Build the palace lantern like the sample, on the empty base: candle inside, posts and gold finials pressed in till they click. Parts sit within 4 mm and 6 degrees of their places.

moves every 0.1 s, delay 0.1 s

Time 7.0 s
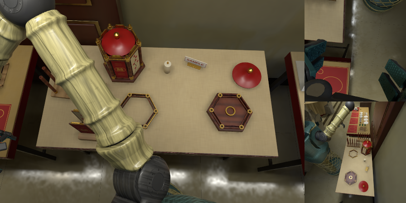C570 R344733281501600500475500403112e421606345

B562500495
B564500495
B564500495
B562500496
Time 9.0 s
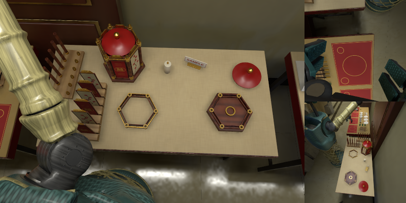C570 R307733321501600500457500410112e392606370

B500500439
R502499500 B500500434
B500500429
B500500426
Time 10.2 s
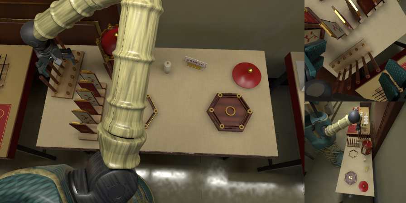C570 R409733373500600499408500461112e501606356

B501500421
B501500424
R499500500 B500500427
B500500431
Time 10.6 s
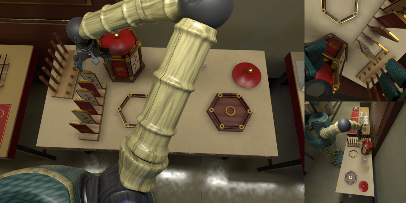C570 R446733373500600499402500482112e532606335

B500500436
B500500442
R498500500 B500500448
B500500455
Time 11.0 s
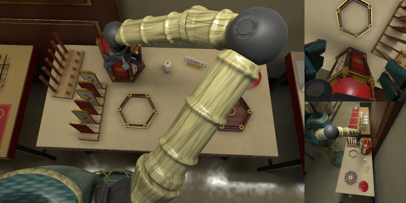C570 R470733368500600499400500498112e552606314

B500500461
B500500468
B500500476
R498500501 B500500483
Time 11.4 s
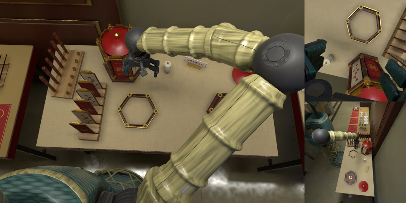C570 R486733362500600499400500508112e562606301

B500500491
R498500501
hold
hold
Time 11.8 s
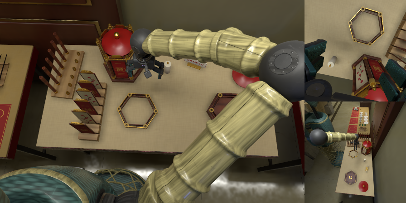C570 R487733362500600499400500509112e563606299

hold
B500500499
B505500490
B513500476
B518499464
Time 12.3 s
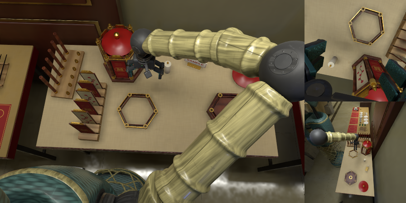C570 R492733362500600499401500512112e566606297

R502501501 B517499464
B511500477
hold
R495498499
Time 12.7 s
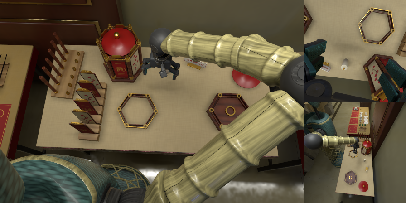C570 R504733362500600499402500520112e572606291

hold
hold
hold
R501500500
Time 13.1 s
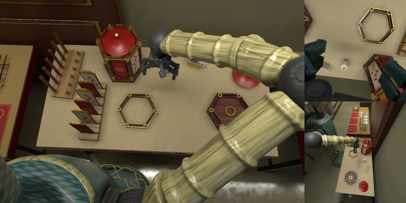C570 R503733362500600499402500519112e572606292

hold
hold
hold
hold
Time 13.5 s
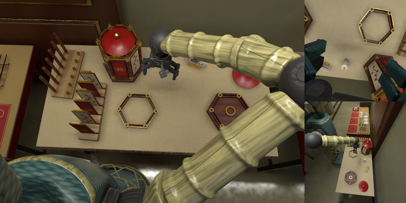C570 R503733362500600499402500519112e572606292

hold
R499499502500502500500
R499499507500505500500e501504503
R500499511500509500500e502508505
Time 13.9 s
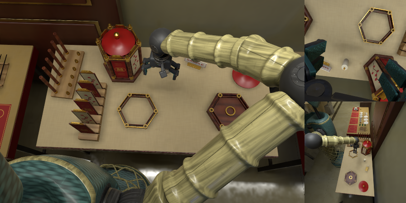C570 R503733364500600499403500523112e572607293

R501500514501513500500e503510506
R501499518501516500500e503511508
R501498521501518500500e502513510
R501498524501521499500e503516511
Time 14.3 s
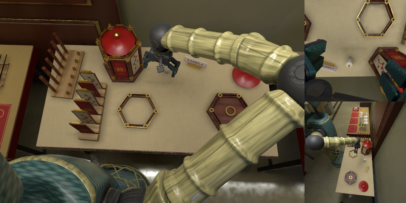C570 R504732370500600500409500541112e573611296

R502499526501524500500e504518511
R504499527501526500500e505519511
R505498528501528500500e505520511
R505498528502529501500e505521510
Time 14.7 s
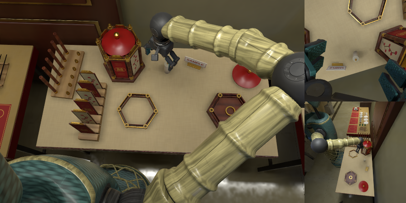C570 R505732381501600500430500571112e575620301

R506499528501529501500e505522510
R507499526501528500500e504521510
R508499524501528500500e504521509
R509500522501528501500e504520507
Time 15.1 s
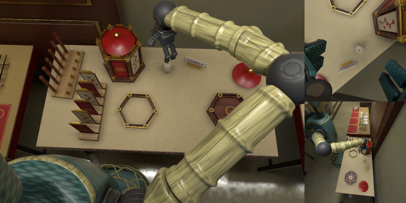C570 R508731393501600501467500594112e576629305

R510500520500526501500e503518507
R509500518500523501500e503517506
R508501515500520500500e503515505
R507502511500517500500e503513503
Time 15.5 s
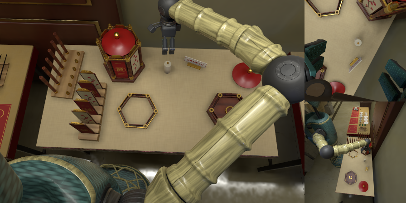C570 R512732402500600500505500600112e578636308

R506500509500513500500e502509502
R504500506500510500500e502507501
R502499504500506500500
hold
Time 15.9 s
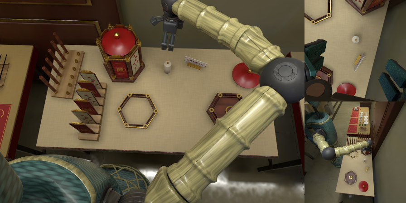C570 R515732405500600500523500597112e578639309

hold
hold
hold
R500506499501500500460
R500514499501500500460
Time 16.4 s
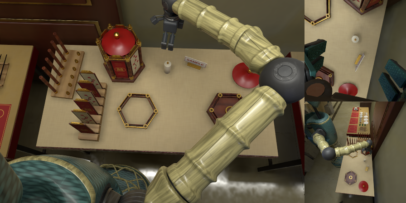C570 R515732405500600500524500597112e578640309

R500528499500500500460
R500541500500500500473
R500550501
R499553501
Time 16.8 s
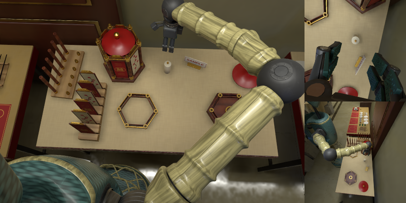C570 R515746405500600500524500597065e578647313

R499554500
R499554500
R499548500
R500541499
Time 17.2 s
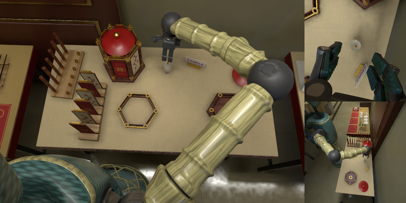C570 R515772405500600500524500597065e575658318

R500530500
R499520500
R499510500
hold
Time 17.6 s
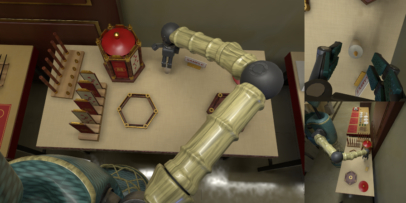C570 R515782405500600500524500597065e574663320

hold
hold
hold
R499510500500499500500
R499521501
